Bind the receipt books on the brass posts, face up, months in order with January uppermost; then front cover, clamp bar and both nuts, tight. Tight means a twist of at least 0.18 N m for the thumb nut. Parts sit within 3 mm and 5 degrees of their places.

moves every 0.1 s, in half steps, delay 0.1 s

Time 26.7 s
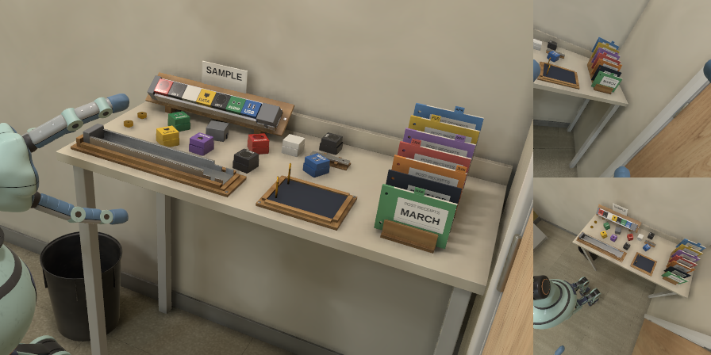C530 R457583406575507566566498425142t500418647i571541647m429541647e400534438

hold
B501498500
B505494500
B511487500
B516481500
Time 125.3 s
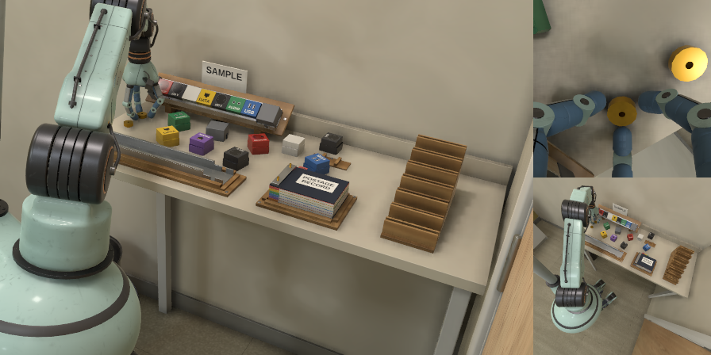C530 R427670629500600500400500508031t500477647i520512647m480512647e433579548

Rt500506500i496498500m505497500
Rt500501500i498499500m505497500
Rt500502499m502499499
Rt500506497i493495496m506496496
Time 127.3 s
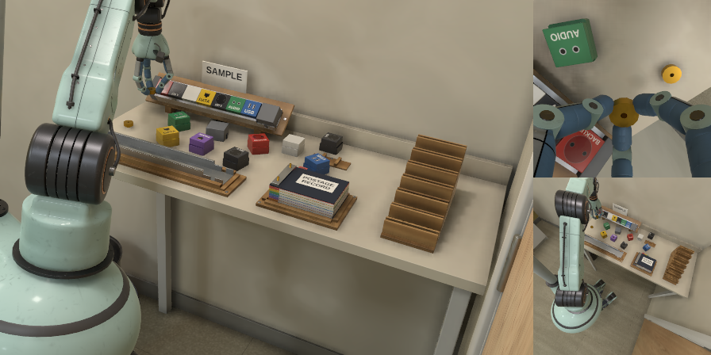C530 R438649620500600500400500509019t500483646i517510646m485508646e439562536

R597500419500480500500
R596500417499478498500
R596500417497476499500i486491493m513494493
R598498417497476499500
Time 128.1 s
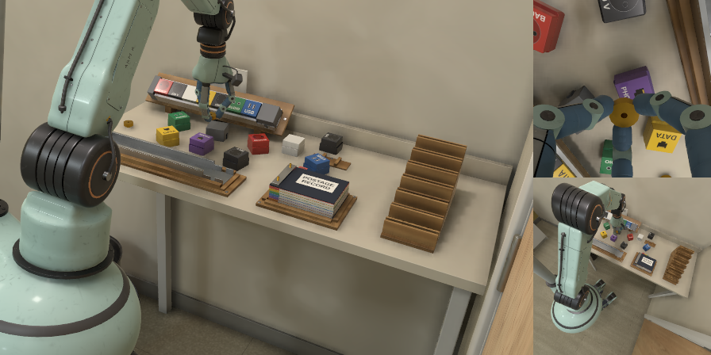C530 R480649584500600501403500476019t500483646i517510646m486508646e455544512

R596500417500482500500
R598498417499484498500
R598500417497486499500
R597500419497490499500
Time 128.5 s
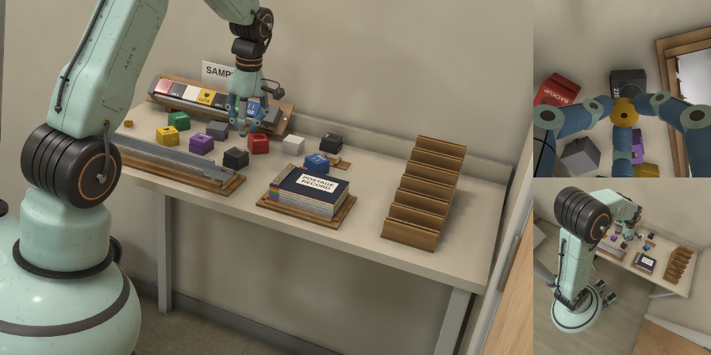C530 R501649566499600501407500463019t500483646i517510646m486508646e460542503

R593500421499494498500
R584500426499496498500
R560502449499494498500
R535504473499494498500
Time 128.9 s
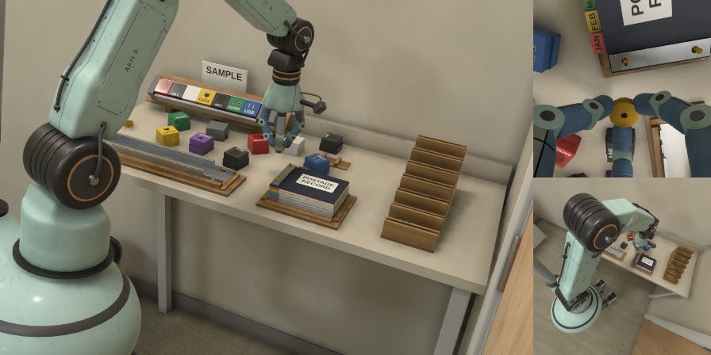C530 R520649549499600501409500457019t500483646i517510646m486508646e466542498

R514504491
R505502496
hold
hold
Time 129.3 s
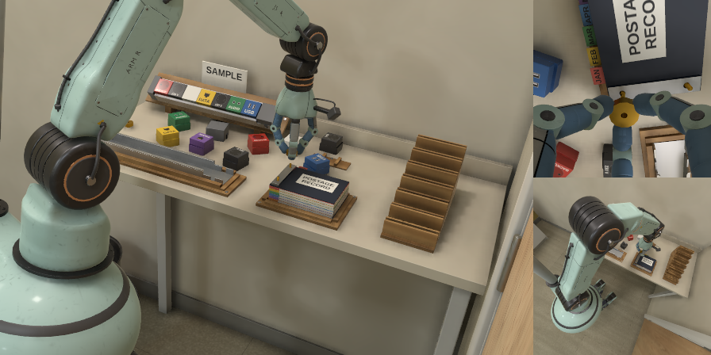C530 R525650545500600500411500455019t500483646i517510646m486508646e468542497

hold
hold
R499508503500498500500
R499518503
R501520502
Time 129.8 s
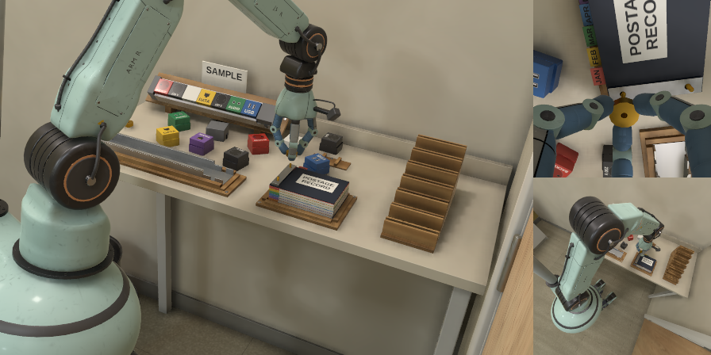C530 R525651545500600500411500454019t500483646i517510646m486508646e468542498

R501518502
R500516500i485490492m513495494
R500514500
R500512500
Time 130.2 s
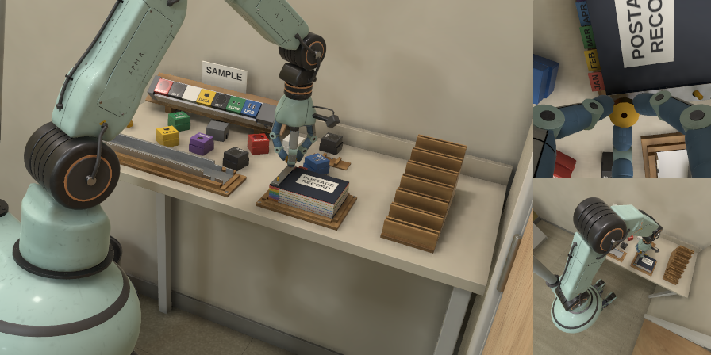C530 R525655545500600500411500454019t500483646i517509646m486509646e470544499

R500510500
hold
R500502500
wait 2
R500502500500550500500t501511495i484491491m513493493
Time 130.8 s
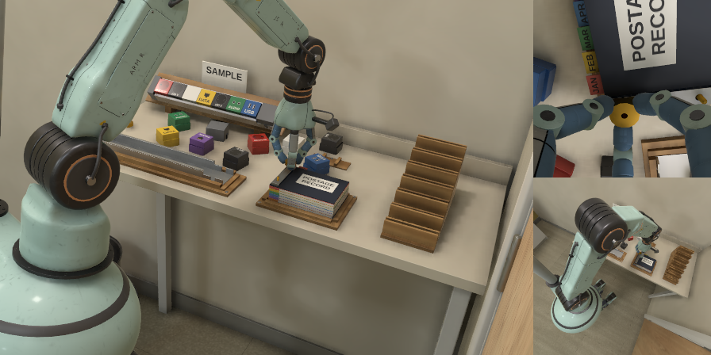C530 R525656545500600500411500454019t500484646i517509646m486509646e470544500

R501502497500600500500
R501502497500620500500
R501502497500622500500
R501502496501618502500
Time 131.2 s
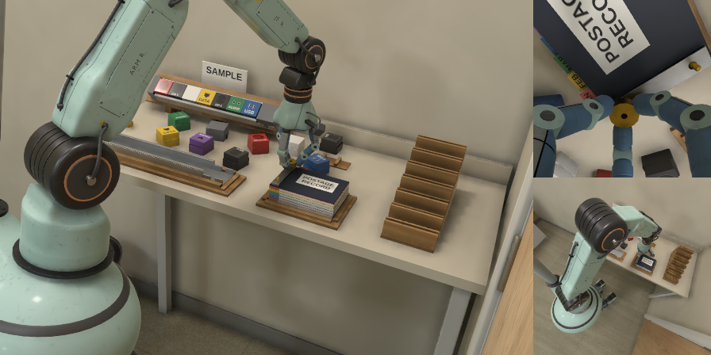C530 R525656545500600500401500512019t500484646i517509646m486509646e470544500

R499502496501618502500
R499502496500620500500
R497502497500620500500
R497502497500620500500
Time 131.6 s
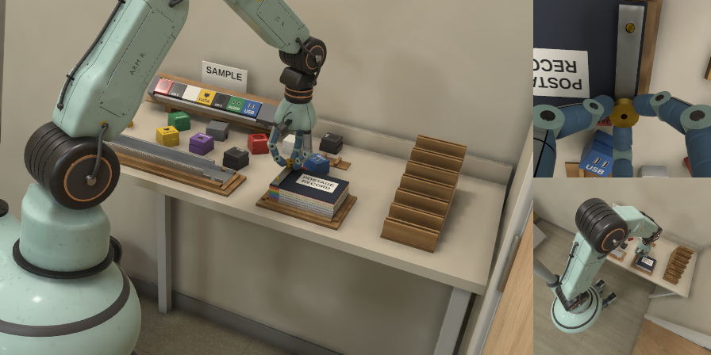C530 R525656545500600500447500585019t500484646i516510646m485509646e470544499

R497502497500622500500
R496502499500622500500
R496502499503620501500
R496502499503622501500
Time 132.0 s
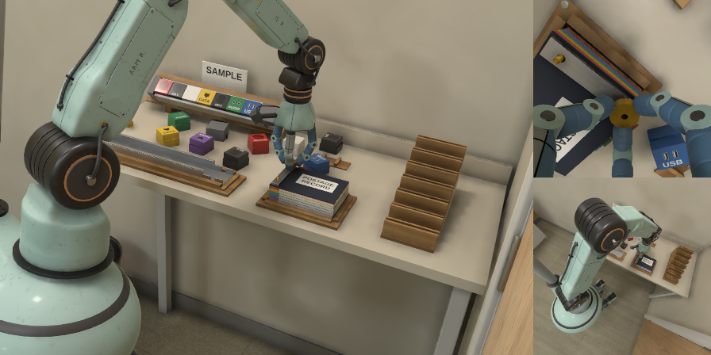C530 R525656544500600500533500594019t500484646i516510646m485509646e470544499

R496502501500620500500
R496502501500620500500
R497502503501622502500
R497502503501620502500
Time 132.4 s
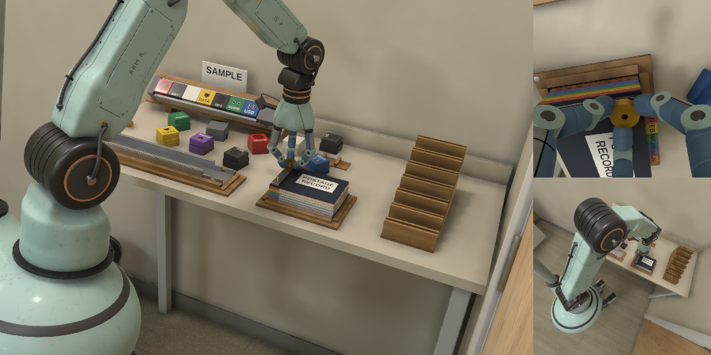C530 R524656544500600500594500533019t500484646i516510646m485509646e470544499

R497502503500618500500
R499502503500620500500
R499502504502622499500
R499502504502620499500
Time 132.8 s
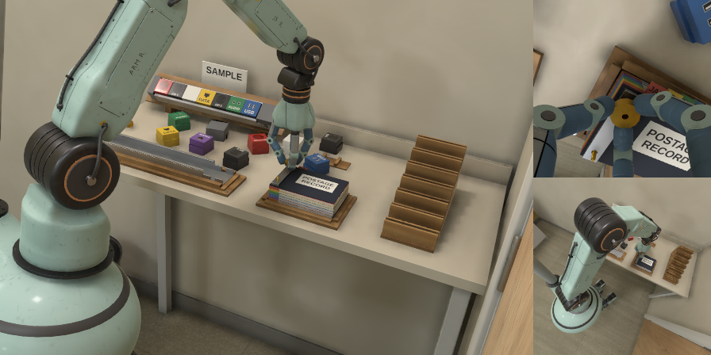C530 R524656545500600500585500447019t500484646i517510646m486509646e470544499

R501502504500620500500
R501502504501620502500
R501502502500618500500
R503502501500620500500
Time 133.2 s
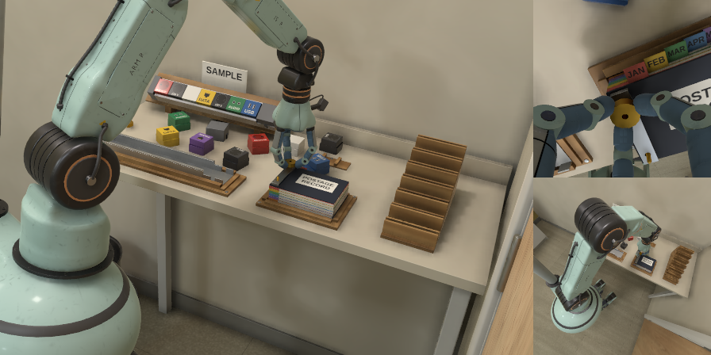C530 R524656545500600500511500401019t500484646i517510646m486510646e470544500

R503502501500612500500t501510495i483491491m513492493
R503502501500572500500t501510495
Rt501510495
Rt501510495
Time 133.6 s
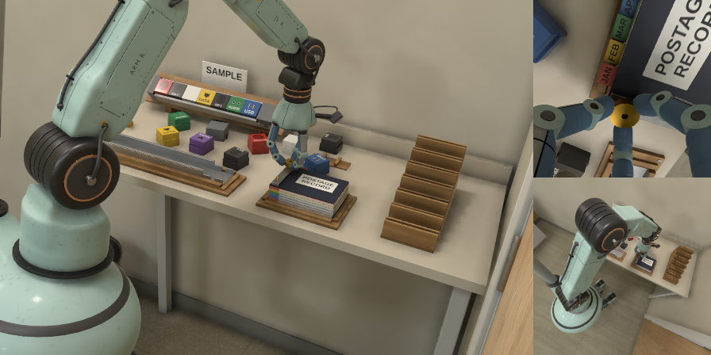C530 R525656545500600500440500420019t500484646i517510646m486509646e470544500

hold
Rt501508497i487493494m510494495
Rt500503499i495497498m504498499
Rt500499500i501500500m499501500
R500502500t500498500i502501500m498501500
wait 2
R500500500500492500500t500495500i503502500m497502500
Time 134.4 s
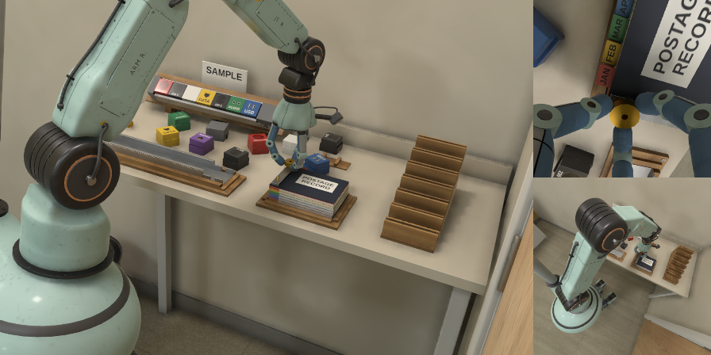C530 R525657545500600500439500421024t500482646i519511646m483510646e470544500

R499496498500450500500i504502500m496502500
R499494498500406500500t500495500i502501500
R499496498500384500500
R500500500500380500500
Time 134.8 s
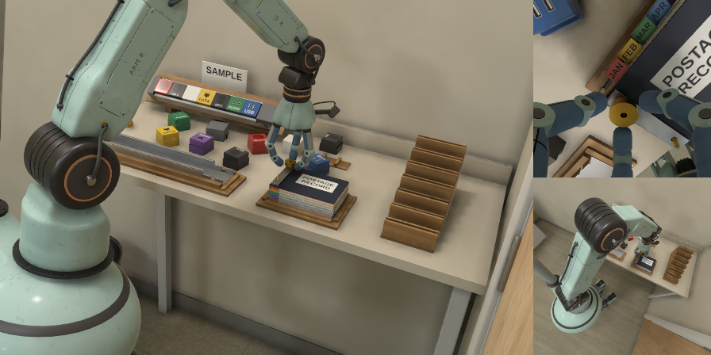C530 R524656545500600500481500402032t500476646i522513646m480512646e470544500

R500500500500378500500m499500500
R500500500500382500500
R499500498500380500500
R499500498500378500500
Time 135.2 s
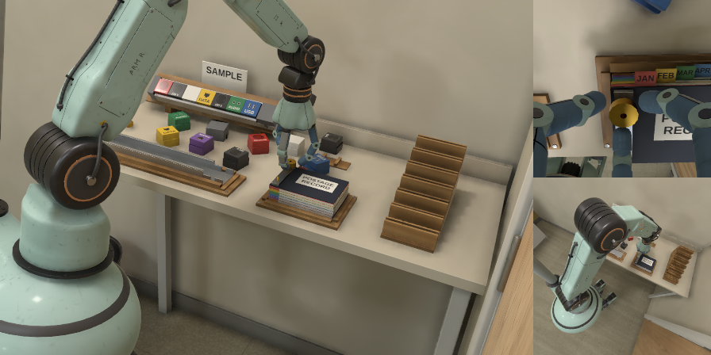C530 R524656545500600500566500424033t500476646i521513646m479512646e470544499

R500500500500380500500
R500500500500382500500
R500500500500382500500
R499500498500378500500
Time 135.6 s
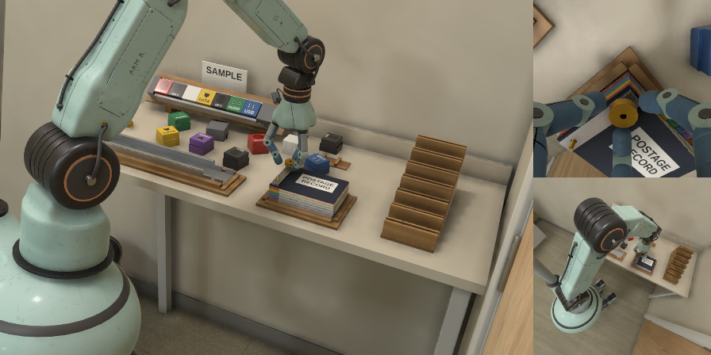C530 R524656545500600500600500504033t500476646i521513646m479512646e470544499

R499500498499380498500
R502500499499382498500
R502500499498380501500
R502500499498382501500
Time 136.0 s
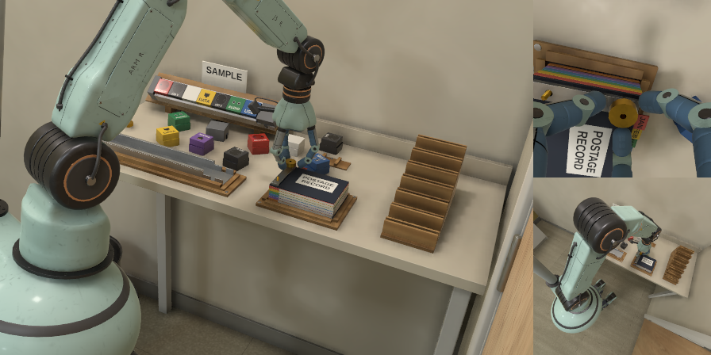C530 R524656545500600500559500581033t500476646i521513646m479512646e470544499

R501500502500380500500
R501500502500382500500
R500500500499378498500
R500500500499380498500
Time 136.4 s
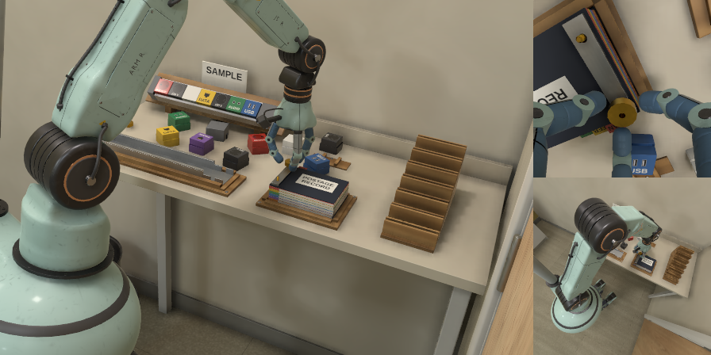C530 R525656545500600500473500596033t500476646i521513646m479512646e470544499

R500500500498380501500
R500500500498380501500
R501500502500380500500
R501500502500380500500
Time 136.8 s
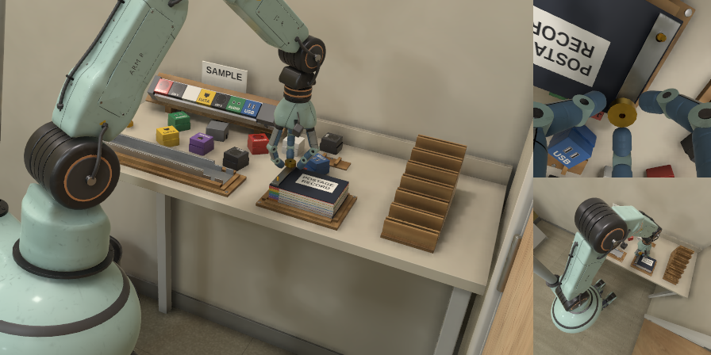C530 R525656545500600500408500539033t500476646i521513646m479512646e470544499

R500502500500380500500t500504499i496497499m504498499
R500502500500386500500t500504500i497498500m504498500
R500500500500430500500t500504500i497498500
R500500500500476500500t500504501i497498501m503498501
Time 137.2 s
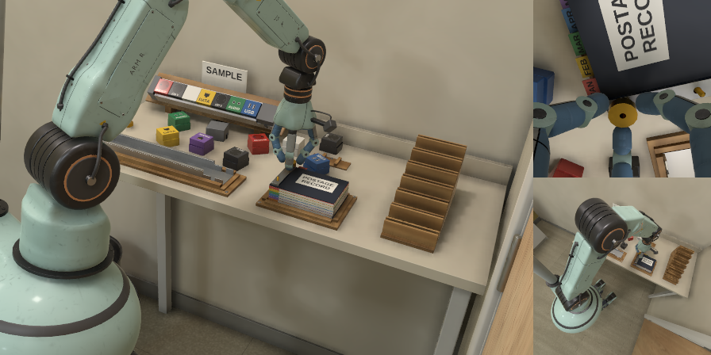C530 R525656545500600500409500458027t500479646i519511646m482511646e470544499

Rt500504500i497498500m503498500
Rt500505500i496498500m504498500
Rt500502499i497498499m503498499
Rt500506497i491495496m509495496
Rt500511494i486492492m514492492
R500500500500508500500t500512494i485491491m515491491
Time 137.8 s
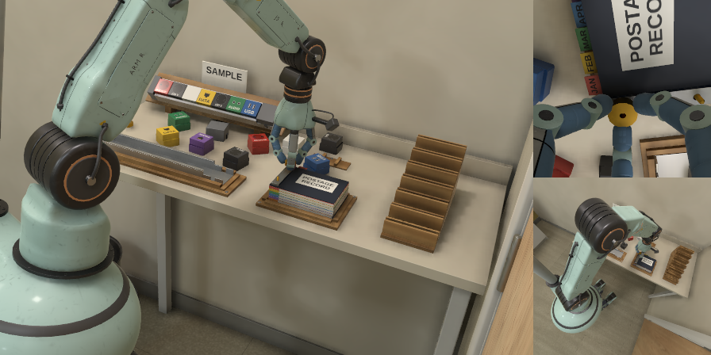C530 R525656545500600500411500454021t500482646i516510647m484509647e470544499

R500500500500550500500
R500500500500594500500t500509496i488492494m511492494
R500500500500614500500t500508497i490494495m509493495
R499500498500620500500t500509496i488493494m511492494
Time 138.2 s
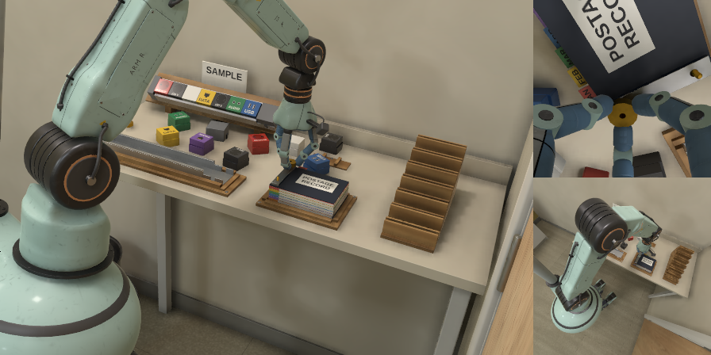C530 R525656545500600500400500499020t500483646i516509646m485509646e470544500

R499500498500622500500t500511495i486493493m512491493
R499500498500620500500i486492492m513491492
R499500498500620500500
R499500498500620500500i486492493
